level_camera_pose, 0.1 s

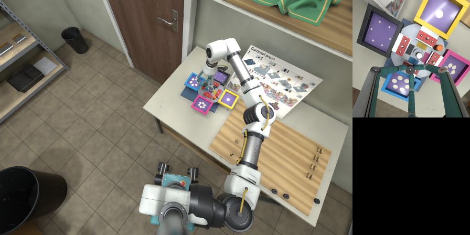R 182 855 555, 0 100 0, -57 0 -82, 23, tips 0 -21 199, 15 8 199, -13 9 199. Base. Camera 958, 0 93 36, 100 0 0
R546714389500600500443500418023t500500500i500500500m500500500 B500500500

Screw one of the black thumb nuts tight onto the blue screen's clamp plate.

R546713388499600500455500410026t500499500i501500500m499502500
